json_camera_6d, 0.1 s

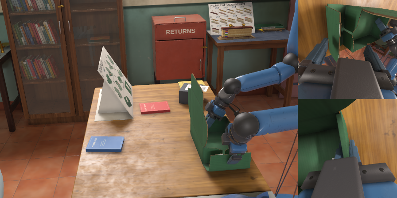R 246 128 1559, -50 81 31, -8 -40 91, 13. L 288 173 1233, 0 43 90, -1 -90 43, 94. Base. Camera 788, -4 -91 -41
{"right": {"position": [0.246, 0.128, 1.559], "rotation": [-0.863, -0.432, -0.263, -0.077, -0.402, 0.913], "gripper": 0.013}, "left": {"position": [0.288, 0.173, 1.233], "rotation": [-1.000, 0.015, -0.003, -0.014, -0.904, 0.427], "gripper": 0.094}, "base": [0.000, 0.000, 0.000]}

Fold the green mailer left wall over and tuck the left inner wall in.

{"right": {"position": [0.247, 0.134, 1.562], "rotation": [-0.859, -0.443, -0.258, -0.067, -0.402, 0.913], "gripper": 0.000}, "left": {"position": [0.288, 0.208, 1.252], "rotation": [-0.997, 0.059, -0.040, -0.071, -0.913, 0.402], "gripper": 0.094}, "base": [0.000, 0.000, 0.000]}
